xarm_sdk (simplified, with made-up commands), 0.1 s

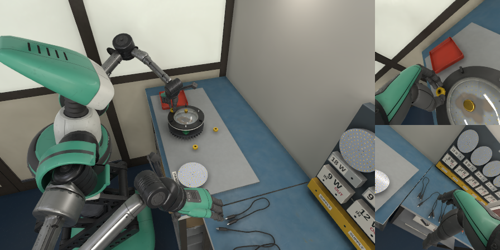R 388 -391 1017, 0 0 -100, 100 0 0, 96, tips 15 -12 123, 21 106 124, 4 106 125, -13 107 122, -28 104 102. L 460 234 911, 0 0 -100, 4 -100 0, 19, tips 16 -30 124, 24 -63 125, 6 -66 126, -10 -42 56, -22 -42 51. Base. Camera 296 -664 1605, 19 72 -67, 96 -27 -1
right.set_servo_cartesian([388.2, -391.1, 1016.8, -179.9, -0.1, 90.0])
right.set_gripper_position(850)
right.move_thumb(15.0, -12.0, 123.1)
right.move_index(21.1, 105.7, 124.2)
right.move_middle(4.0, 106.3, 125.3)
right.move_ring(-12.5, 106.7, 121.6)
right.move_little(-28.1, 104.4, 102.2)
left.set_servo_cartesian([460.1, 234.4, 911.0, -179.7, 0.1, 2.4])
left.set_gripper_position(171)
left.move_thumb(15.8, -30.0, 124.0)
left.move_index(23.8, -63.2, 125.3)
left.move_middle(6.1, -65.5, 125.8)
left.move_ring(-10.0, -42.4, 56.2)
left.move_little(-21.7, -41.5, 51.3)
base.move(0.0, 0.0, 0.0)

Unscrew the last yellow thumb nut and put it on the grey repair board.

right.set_servo_cartesian([387.2, -390.9, 1017.0, -179.9, -0.1, 90.0])
right.move_thumb(14.9, -12.0, 123.1)
left.set_servo_cartesian([459.1, 235.5, 914.0, -179.7, 0.1, -26.8])
left.set_gripper_position(204)
left.move_thumb(15.8, -27.5, 124.0)
left.move_index(23.8, -65.7, 125.3)
left.move_middle(6.1, -67.4, 125.8)
left.move_ring(-10.1, -42.6, 55.8)
left.move_little(-21.4, -41.5, 51.3)
base.move(-0.1, 0.1, 0.0)
